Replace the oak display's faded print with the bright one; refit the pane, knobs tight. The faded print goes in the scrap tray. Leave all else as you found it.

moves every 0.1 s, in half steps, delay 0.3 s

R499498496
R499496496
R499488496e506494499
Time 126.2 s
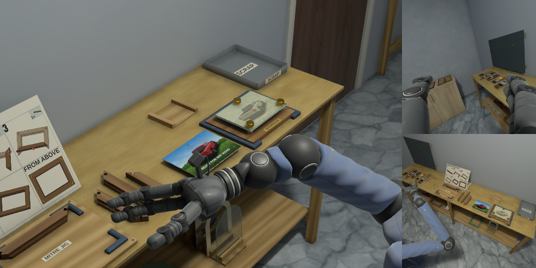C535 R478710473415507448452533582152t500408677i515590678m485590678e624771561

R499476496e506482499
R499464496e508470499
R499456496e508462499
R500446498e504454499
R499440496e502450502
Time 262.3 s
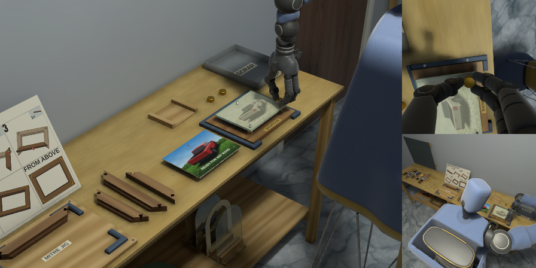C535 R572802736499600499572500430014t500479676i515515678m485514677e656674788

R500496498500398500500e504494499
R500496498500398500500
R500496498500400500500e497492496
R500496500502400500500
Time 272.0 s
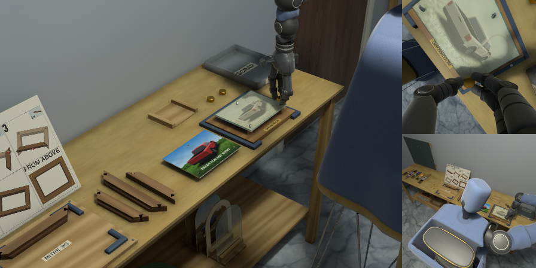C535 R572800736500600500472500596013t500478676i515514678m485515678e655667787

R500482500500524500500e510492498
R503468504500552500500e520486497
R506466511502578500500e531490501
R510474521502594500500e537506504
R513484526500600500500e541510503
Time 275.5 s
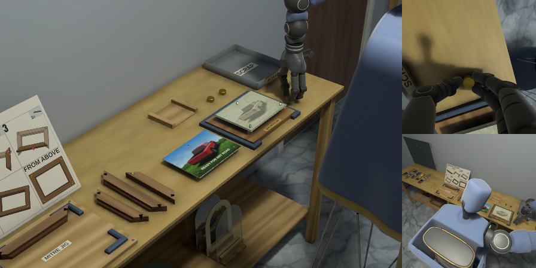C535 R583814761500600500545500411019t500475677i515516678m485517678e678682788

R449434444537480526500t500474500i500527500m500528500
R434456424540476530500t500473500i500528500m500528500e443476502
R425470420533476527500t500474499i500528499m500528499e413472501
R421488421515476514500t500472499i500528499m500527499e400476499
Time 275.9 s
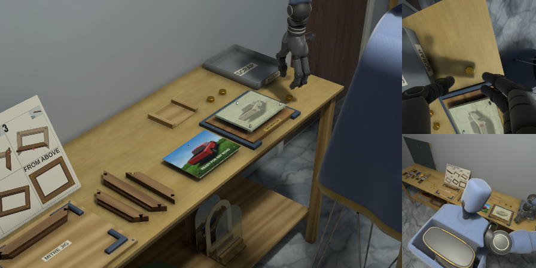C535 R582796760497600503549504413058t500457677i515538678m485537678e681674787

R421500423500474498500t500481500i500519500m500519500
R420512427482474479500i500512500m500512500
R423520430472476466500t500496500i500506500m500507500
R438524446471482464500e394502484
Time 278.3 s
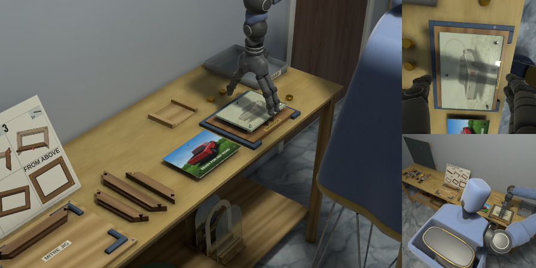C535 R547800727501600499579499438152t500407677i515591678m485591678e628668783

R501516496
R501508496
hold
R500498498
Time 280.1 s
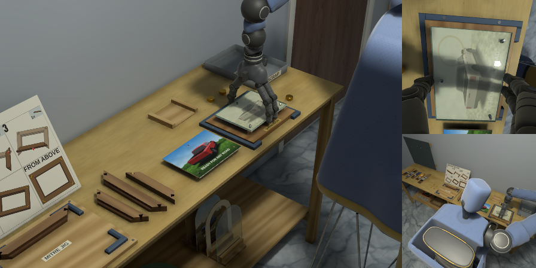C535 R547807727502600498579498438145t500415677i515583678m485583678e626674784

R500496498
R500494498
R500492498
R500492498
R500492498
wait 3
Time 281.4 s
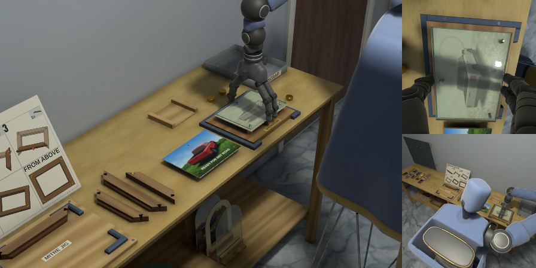C535 R547806727502600498579497438145t500415677i515583678m485582678e626673784

R474442501e496464491
R441456502e469472485
R414480505500498500500e440494480
R397494506e427500476
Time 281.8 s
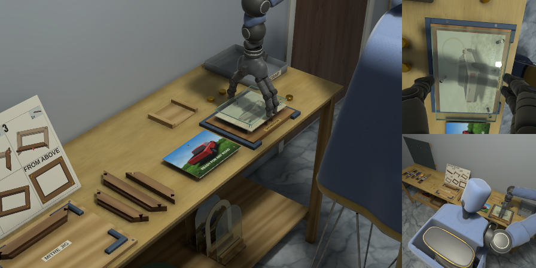C535 R546800727501600498579498438145t500415677i515583678m485582678e627670783

R396496508e424504473
R398496508e424508471
R400496508e428506470
R400496508502498502500
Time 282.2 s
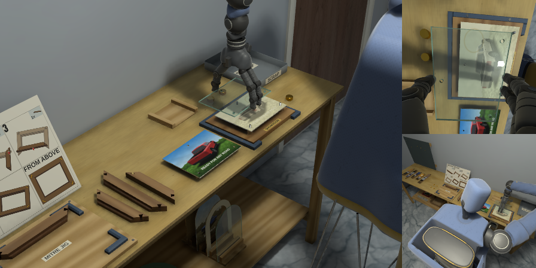C535 R530795729502600498579497439145t500415677i515583678m485582678e616666779

R398496508
R398496508
R400498508
R404510507503498504500e427516456
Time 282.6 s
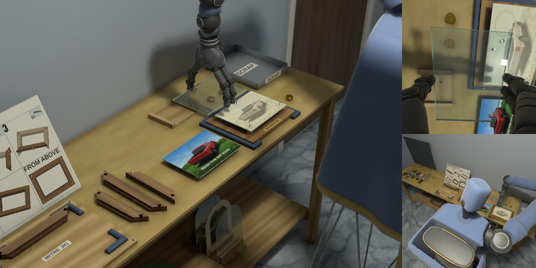C535 R512795731502600497579497439145t500415677i515583678m485582678e599666772

R416526505
R444544504
R476554500
R496544501
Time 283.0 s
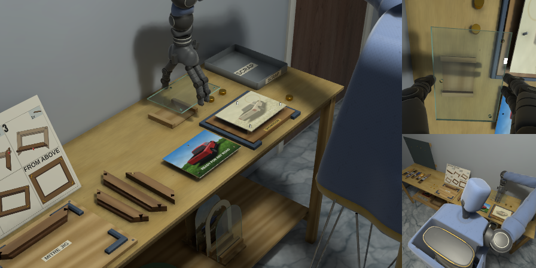C535 R488796734502600498580497440145t500415677i515583678m485582678e583669763

R502526498
R502512498
R501508496t500516503i500487503
hold
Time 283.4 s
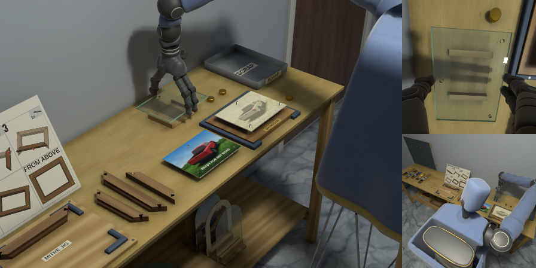C535 R480806735502600498580497440145t500415677i515583678m485582678e576676760

R502500498
hold
hold
hold
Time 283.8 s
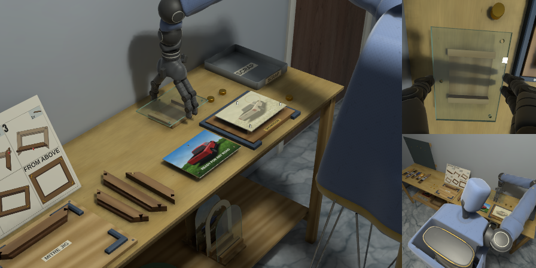C535 R480809735501600499580498440145t500415677i515583678m485582678e576678760

R500498498
R500502498
R499506496
R501510496
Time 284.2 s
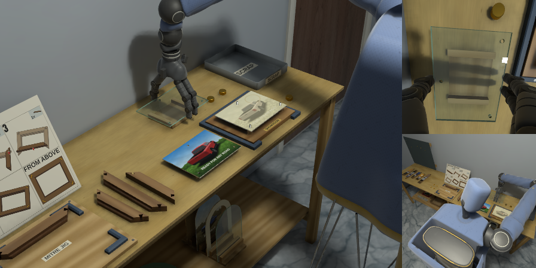C535 R480809735501600499580498440145t500415677i515583678m485582678e576678760

R502512498
R502510498
R500504498
R500500498
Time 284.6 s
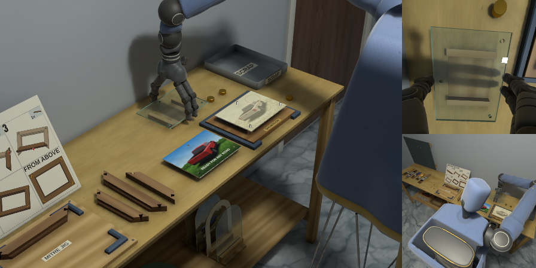C535 R480811735501600499580498440145t500415677i515583678m485582678e575679760

hold
hold
Rt500512503i500490503m500490503
Rt500504501i500497501m500497501
Rt500499500i500501500m500501500
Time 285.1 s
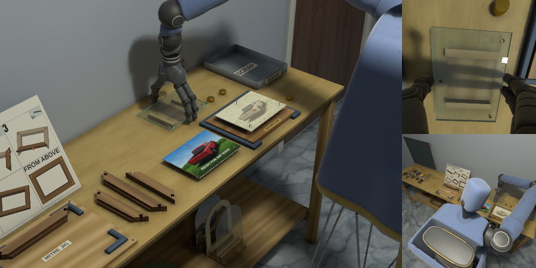C535 R480813735501600499580498440146t500415677i515583678m485583678e575680760

Rt500498500i500502500m500502500
Rt500497500i500503500m500503500
Rt500496500i500504500m500504500
Rt500495500i500505500m500505500
Rt500497500
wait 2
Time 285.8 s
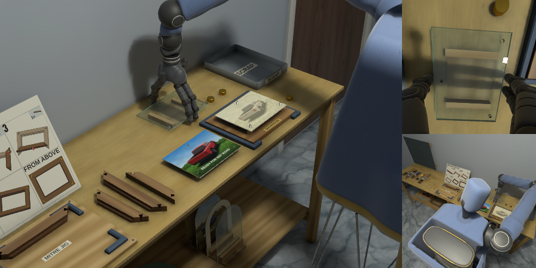C535 R480813735501600499580498440152t500410676i515588678m485588678e575680760

R502494498
R502472498
R502446498
R505416495502500502500e516450501
R513404494503500508500e532442511
R535412492510502521500e574444538
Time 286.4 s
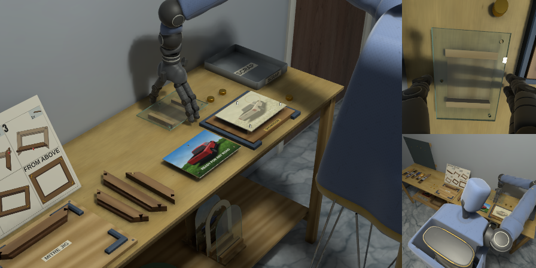C535 R480812735501600499580498440152t500408676i515590678m485590678e576679760

R561432491516502534500
R583446489521500541500
R595452487524500544500
R602462482521500541500
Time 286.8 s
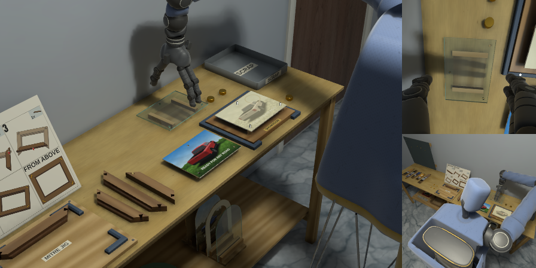C535 R483794734494600503580507440152t500408676i515590678m485590678e585667764

R606470481516502532500e607490540
R607486483509502515500
R605498487502502498500
R603514488493502481500
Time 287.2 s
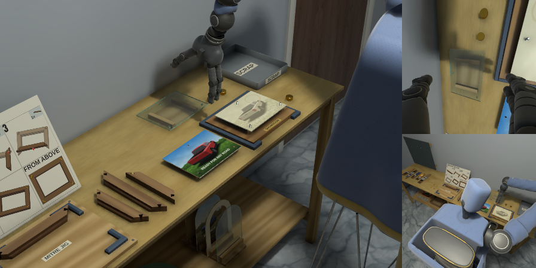C535 R499784733467593518573537443152t500408676i515590678m485590678e611661776

R600526490486502468500e541502513
R594536491478502457500e526502508
R590544490473500450500e513508506
R574546493474500454500
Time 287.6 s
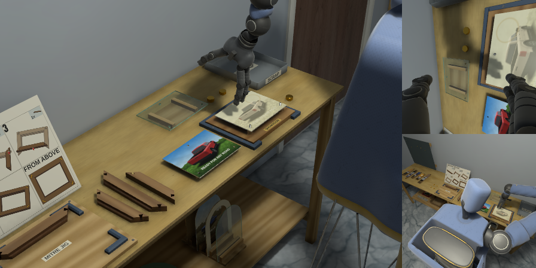C535 R524783730461590522570544443152t500408676i515590678m485590678e626660780

R550542495480500465500
R526534497488502478500
R512526498
R504516497499500496500
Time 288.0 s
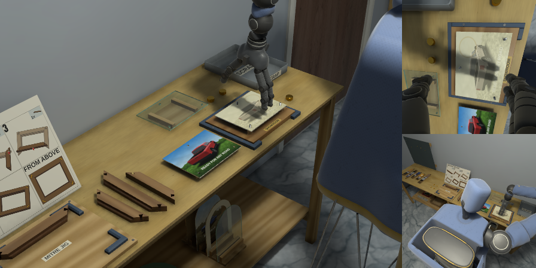C535 R543792728490599506578512439152t500408677i515590678m485590678e630661781

R502508498
R500504498
R500502498
hold
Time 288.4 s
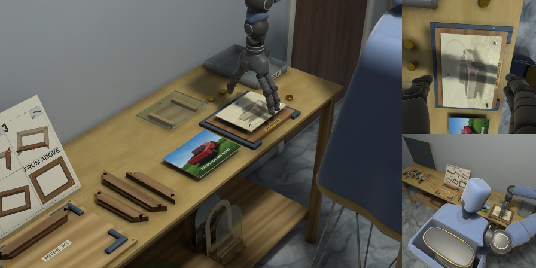C535 R547798727499600500578501438152t500408677i515590678m485590678e628665782

hold
hold
hold
hold
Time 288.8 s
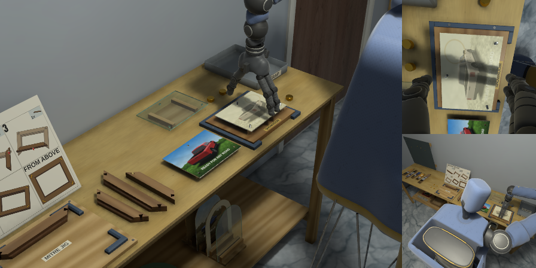C535 R547799727500600500578500438152t500408677i515590678m485590678e627666782

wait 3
R499514496498500498500
R499528496495500497500
R502534498
R502526498500500498500
R502522498e492514501
R500516498500500500500e496510501
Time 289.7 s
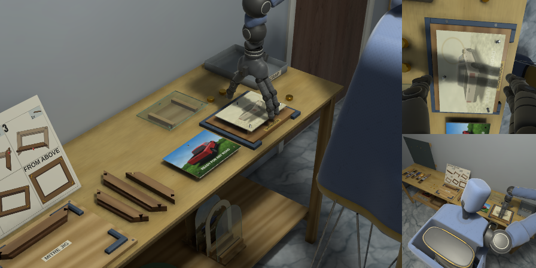C535 R547803727501600498578498438152t500408677i515590678m485590678e626668783

R500508498
hold
hold
Rt500504500i500496500m500496500
